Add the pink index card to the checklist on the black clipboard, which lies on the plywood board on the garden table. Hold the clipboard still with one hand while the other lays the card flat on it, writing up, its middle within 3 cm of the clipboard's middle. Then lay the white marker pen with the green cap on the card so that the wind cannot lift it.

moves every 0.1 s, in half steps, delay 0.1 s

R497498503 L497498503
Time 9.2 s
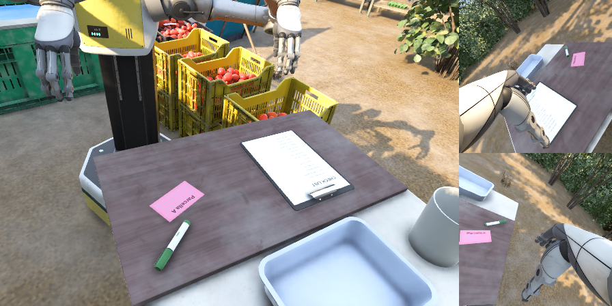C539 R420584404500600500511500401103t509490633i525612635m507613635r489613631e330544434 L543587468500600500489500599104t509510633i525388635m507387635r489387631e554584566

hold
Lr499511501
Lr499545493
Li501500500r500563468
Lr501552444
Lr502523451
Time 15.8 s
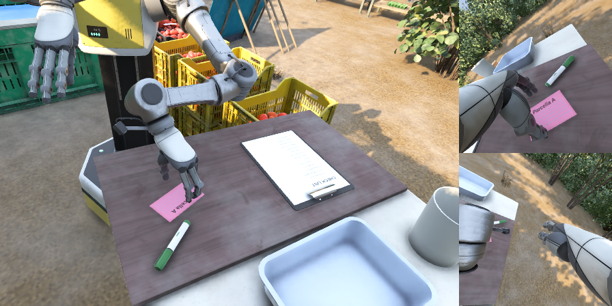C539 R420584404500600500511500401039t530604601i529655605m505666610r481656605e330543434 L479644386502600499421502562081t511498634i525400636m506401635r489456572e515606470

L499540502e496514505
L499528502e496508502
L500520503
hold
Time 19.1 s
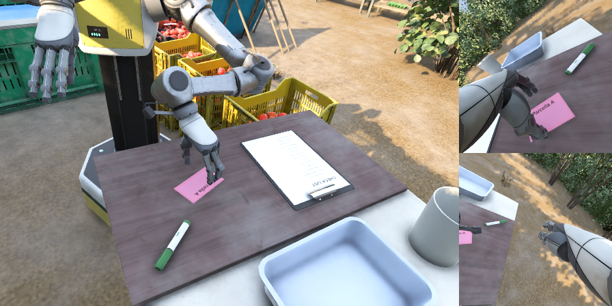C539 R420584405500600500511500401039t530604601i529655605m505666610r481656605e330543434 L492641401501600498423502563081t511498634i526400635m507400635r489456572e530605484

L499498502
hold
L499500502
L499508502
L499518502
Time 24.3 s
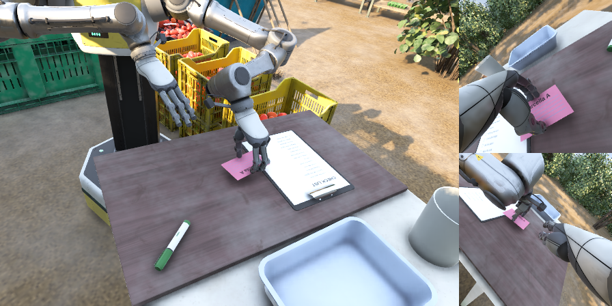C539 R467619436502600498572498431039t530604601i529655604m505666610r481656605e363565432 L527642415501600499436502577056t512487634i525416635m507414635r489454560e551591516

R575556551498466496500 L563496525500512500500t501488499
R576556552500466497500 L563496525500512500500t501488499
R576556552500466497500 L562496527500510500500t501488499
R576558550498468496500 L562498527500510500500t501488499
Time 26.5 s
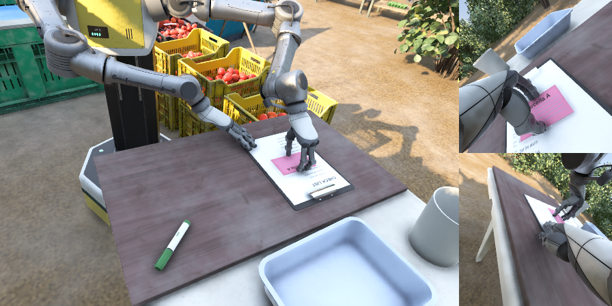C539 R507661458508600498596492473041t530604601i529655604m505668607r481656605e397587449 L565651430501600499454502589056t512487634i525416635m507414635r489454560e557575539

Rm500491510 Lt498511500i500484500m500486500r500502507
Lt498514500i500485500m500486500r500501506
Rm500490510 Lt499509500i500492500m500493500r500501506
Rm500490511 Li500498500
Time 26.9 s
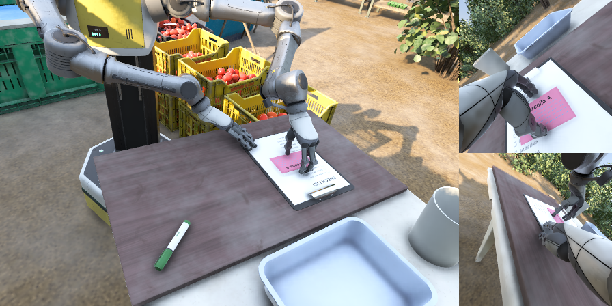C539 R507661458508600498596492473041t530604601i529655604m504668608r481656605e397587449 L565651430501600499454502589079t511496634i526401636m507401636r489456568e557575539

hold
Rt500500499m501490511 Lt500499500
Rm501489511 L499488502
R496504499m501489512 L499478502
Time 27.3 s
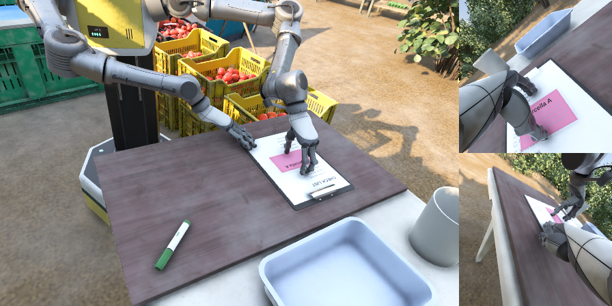C539 R507661458508600498596492473040t530604601i529655604m504667608r481656605e397587449 L565651430501600499454502589084t510499634i526399636m507399636r489457572e557575539

L497462500
R494502500t500501500m501489512r499500500 L496452502
R490494502 L499454502
R487484502m500490510 L499466502
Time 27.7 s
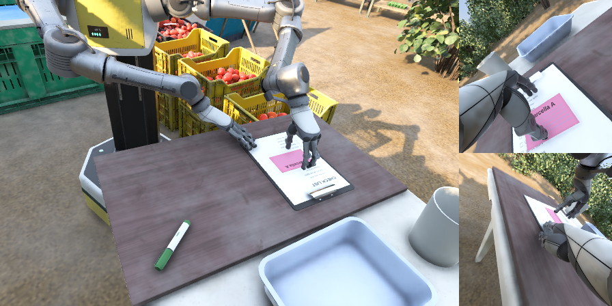C539 R507660458508600498596492473040t530604601i529655604m505667609r481656606e397587449 L565644430501600498454502589083t511499634i526399636m507399636r489457572e557570540

R483468504 L499480502
R480454504m500491508
R483456504t500499501m500500499
R486468504m500507493
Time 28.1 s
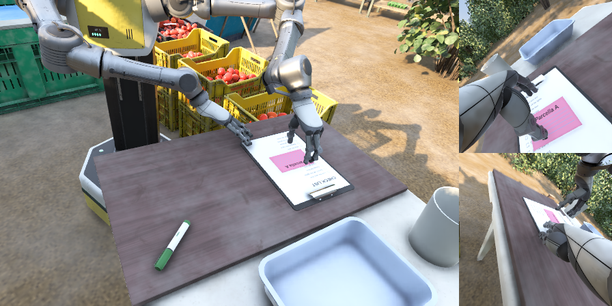C539 R505655459506600498596494473034t531605601i529655604m505656619r481656605e395583447 L565639430501600499454502589083t511499634i526399636m507399636r489457572e557567540

R493482505m500509491
Rm500506494
Rm500503497
hold
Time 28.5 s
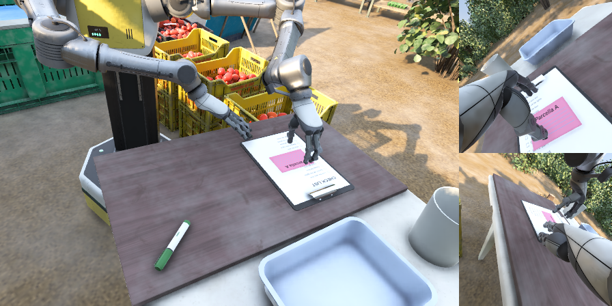C539 R503651459505600499596495473039t530604601i529655604m505664611r481656605e394580445 L565639430501600499454502589083t511499634i526399636m507399636r489457572e557567540

hold
hold
R496498502
R495496503
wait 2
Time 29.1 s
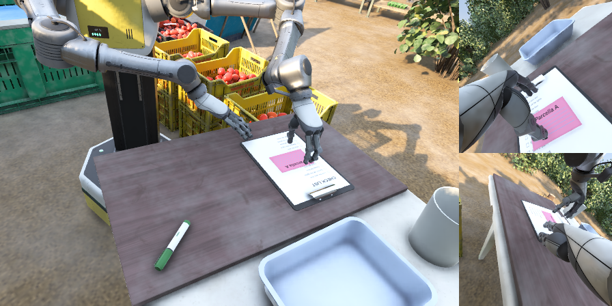C539 R503650459505600499596495473040t530604602i529655604m505666610r481656605e394580445 L565639430501600499454502589083t511499634i526399636m507399636r489457572e557567540

hold
R483494498500502500500 L487496491500498500500t500498500i500503500m500503500
R463488494500506500500 L473494479500496500500t501495500i500506500m500507500e500522476
R437480488500512500500 L456492462500490500500t501492500i500509500m500509500
R415472485502516501500e435478465 L441490446498486499500t502490500i500510500m500510500
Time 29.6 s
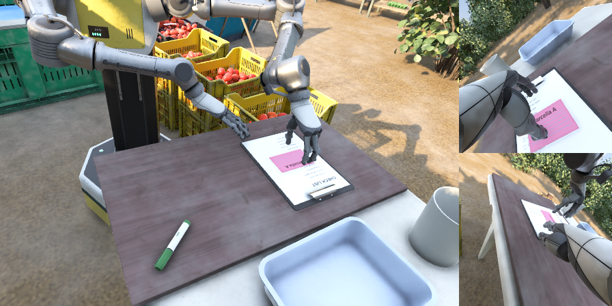C539 R501650459505600498596495472040t530604602i529655604m505666610r481656605e391578443 L563639428500600499453501588080t511498634i526401636m507401636r489457572e557569538

R402468482502520501500e425478464 L429492436500484500500t501491500i500504500m500505500
R395468481500522503500 L424492432500482500500t500497500i500504500m500504500
R392468481502522504500 L422492431500480500500t500497500
R392468481502522504500 L422492431500480500500m500503500r500500499
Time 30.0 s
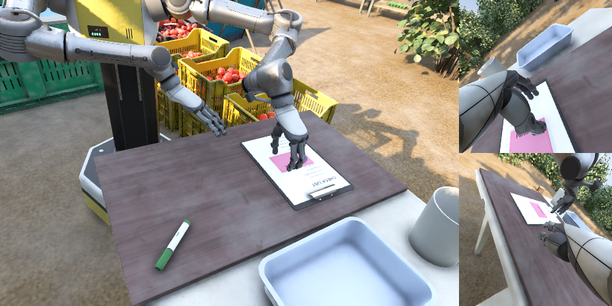C539 R480643454505600498590495458040t530604602i529655604m505666610r481656605e375572435 L549638414500600499442501582059t512487634i525411636m507411636r489457572e554581524

R392466481502522504500 L421492429500482500500t500501500m500501500
R392466481502520504500 L422494431500482497500t500499500i500501500m500501500
R392466481502520504500 L422494431500480497500
R394468480502522504500e409478495 L422496431500480500500t500499500e436524397
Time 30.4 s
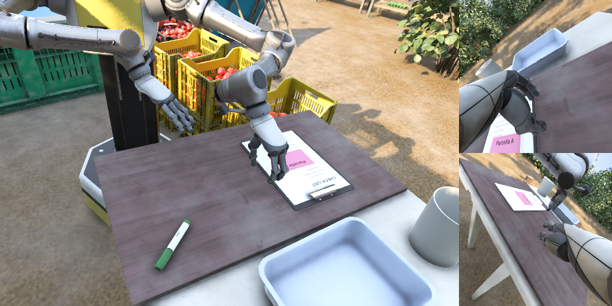C539 R457636450504600498583496444040t530604602i529655604m505666610r481656605e356566431 L532637399500600499431501573057t513486634i525413636m507413636r489457571e546592502

R394468480502522504500 L421496429500482500500r500500501e430516400
R391468480502522504500 L422496431500482500500e423516405
R392466481502522504500 L421498432500480500500m500499500e415512408
R392466481500522503500 L421500432498480499500
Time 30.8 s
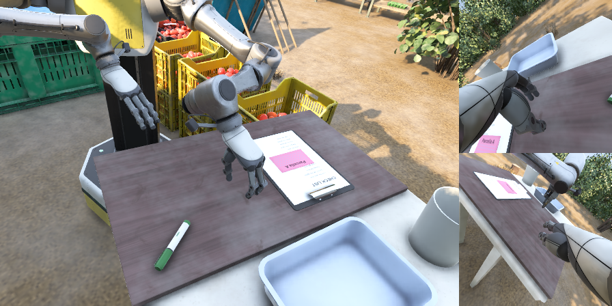C539 R435630445503600499573497431040t530604602i529655604m505666610r481656605e336560431 L516637383500600500422500562055t513485634i525413636m507414636r489457572e531596482

R392468481500522503500 L421500429498482499500
R392468481503522503500 L422502431498482499500
R401470480503520503500 L422502431497480500500
R414472484502518504500 L424502432497480500500
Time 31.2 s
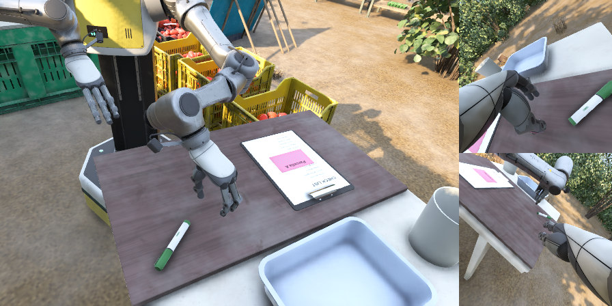C539 R415624441502600499562498422040t530604602i529655604m505666610r481656605e315554436 L502637370500600500414500552056t513485634i525413636m507413636r489457572e511597464

R435480489500512503500 L433502437500484500500
R457486495502506501500 L444504446500486500500
R479492497 L459502462498490499500
L474500478
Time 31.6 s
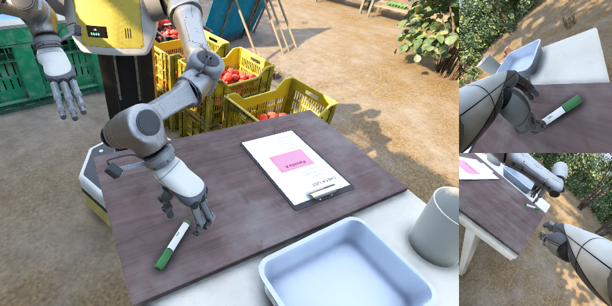C539 R398619437501600500553499415040t530604602i529655604m505666610r481656605e300550442 L485638354500600501408499538056t513485634i525413636m507413636r489457572e486592450

L489500491497498500500
hold
hold
hold
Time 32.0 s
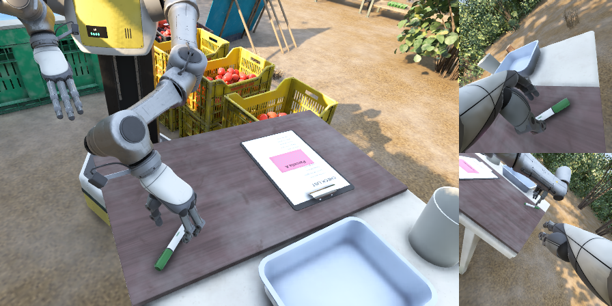C539 R397618437501600500553500415040t530604602i529655604m505666610r481656605e300549443 L481638350500600501407500536056t513485634i525413636m507413636r489457572e477590448

hold
hold
R503500503
L503500505
hold
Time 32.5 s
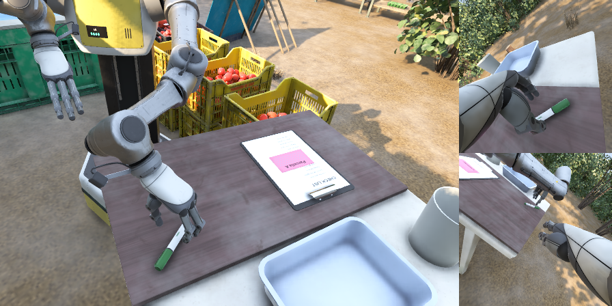C539 R397619437500600500553500415040t530604602i529655604m505666610r481656605e300549443 L481638350500600500407500536056t513485634i525413636m507413636r489457572e477590448

L502498504
hold
L499500504t500498500i500502500m500502500
L499514504t501495500i500505500m500506500
L500528503i500505500
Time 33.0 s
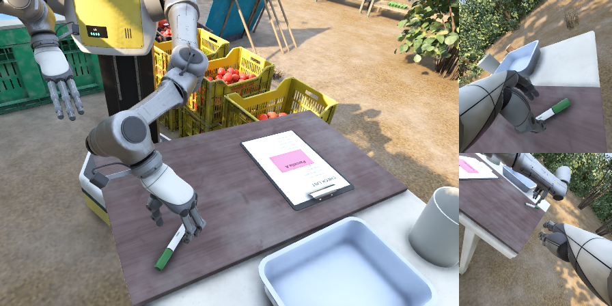C539 R397619437500600500553500415040t530604602i529655604m505666610r481656605e300549443 L482639350500600500407500536054t513484634i525415636m507414636r489457572e478591448

R502498501 L502542504t501495500i500505500m500506500
L502548504t501496500i500506500m500506500e479516500
L499540504t501496500e479512500
L500524503t500499500i500501500m500501500
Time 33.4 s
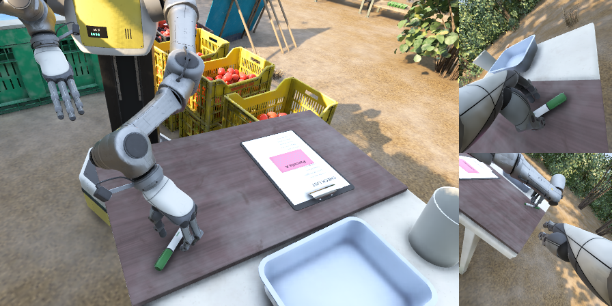C539 R397619437500600500553500415040t530604602i529655604m505666610r481656605e300549443 L482647350500600500407500536041t514479634i525421636m507421636r489457572e475594448

L499510504t500494499i500503499m500503499r500500498
L500502506t500499500i500501500m500500499r500500499
Lt500499500
Li500499500m500499500r500500501
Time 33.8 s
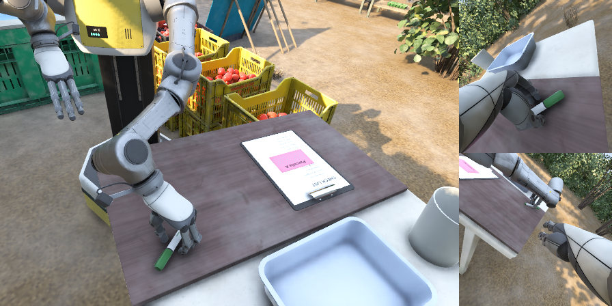C539 R397619437500600500553500415040t530604602i529655604m505666610r481656605e300549443 L482651350500600500407500536034t514475634i525424635m507424635r489457571e474595449

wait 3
L499496504
hold
hold
L500498506
hold
Lt501496500i500503500m500503500
Lt501495500i500504500m500504500
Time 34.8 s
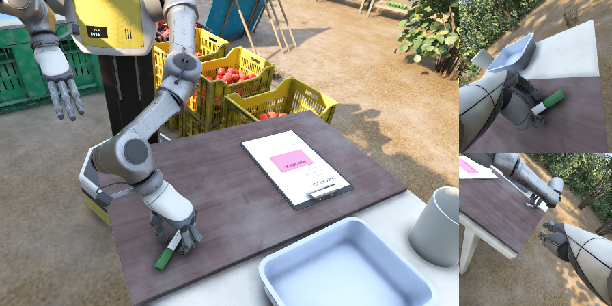C539 R397619437500600500553500415040t530604602i529655604m505666610r481656605e300549443 L482651350500600500407500536035t514475634i525424635m507423635r489457571e474595449

Lt501495500i500504500m500504500
Lt501496500i500504500m500504500
Lt501496500i500504500m500504500
Li500504500m500504500
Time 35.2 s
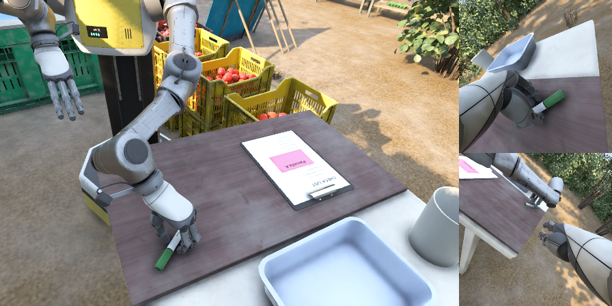C539 R397619437500600500553500415040t530604602i529655604m505666610r481656605e300549443 L482651350500600500407500536024t515469634i525429635m507429635r489457571e474595449

Lt501497500i500504500m500504500
Lt501496500i500504500m500504500
Li500504500m500504500
Lt501496500i500504500m500504500
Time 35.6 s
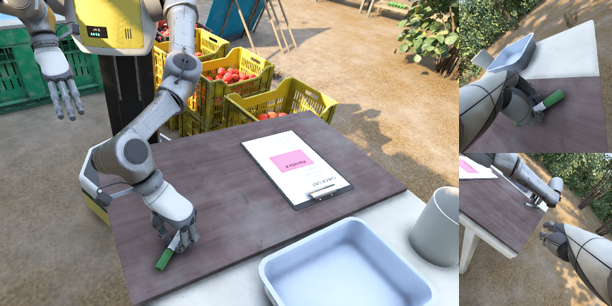C539 R397619437500600500553500415040t530604602i529655604m505666610r481656605e300549443 L482651350500600500407500536015t516465634i526434635m507434635r489457571e474595449

Lt500501500i500501500m500499500
Lt500496498i500501499m500501499r500500499
Lt501491497i499503498m500503498r500500497
Lt501488496i499504498m500505498
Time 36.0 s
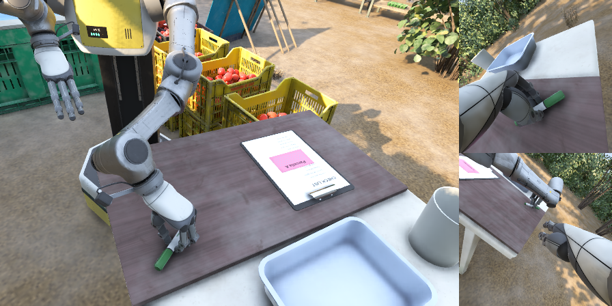C539 R397619437500600500553500415040t530604602i529655604m505666610r481656605e300549443 L482651350500600500407500536013t516464634i526435635m507435635r489457571e474595449

L500492506t501490498i499505499r500500497
L500482506t500491498r500500497
L500468506t500491498r500500497
L500456506t500490497i499506498m499505498r500499497
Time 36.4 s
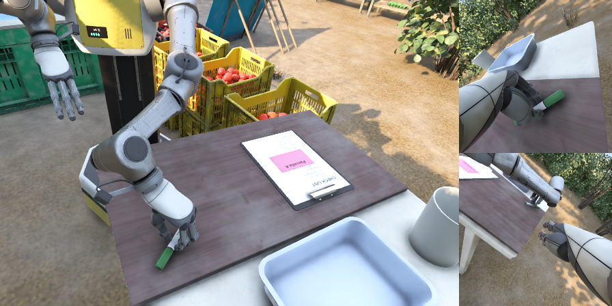C539 R397619437500600500553500415040t530604602i529655604m505666610r481656605e300549443 L482649350500600500407500536011t516463634i525435635m507435635r489457567e475595449

L502452504t500490497r500499497
L500460503t500490497r500499497
L499474504t500490497r500499497
L499488504t500490497
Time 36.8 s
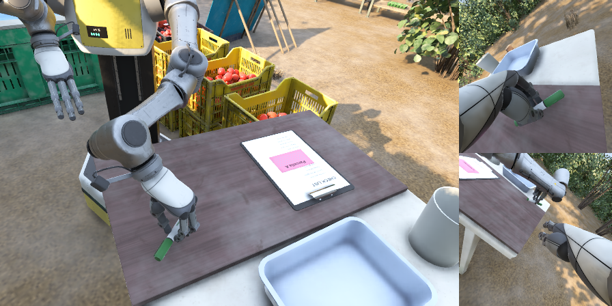C539 R397619437500600500553500415040t530604602i529655604m505666610r481656605e300549443 L482640350500600500407500536011t516463634i525436635m506435635r489455563e478591448

Lt500490497r500499498
Lt500490497r500499499
Lt500490497r500499499
L506496511t500490497
L517496520500502500500t500490497
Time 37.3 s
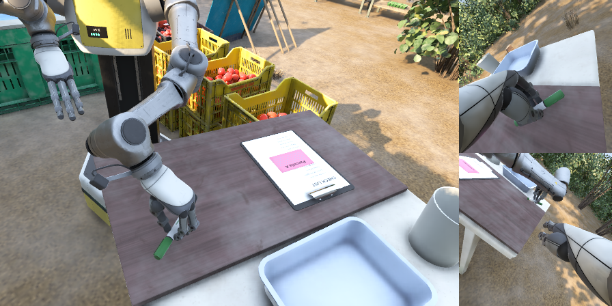C539 R397619437500600500553500415040t530604602i529655604m505666610r481656605e300549443 L481640350500600500407500536011t516463634i525436635m506436635r489454560e478591448

L535498536500504500500t500490497
L554498554500508500500t500490497e598524537
L568500569500510500500t500490497e614524551
L574498577502510501500t500490497e612520560
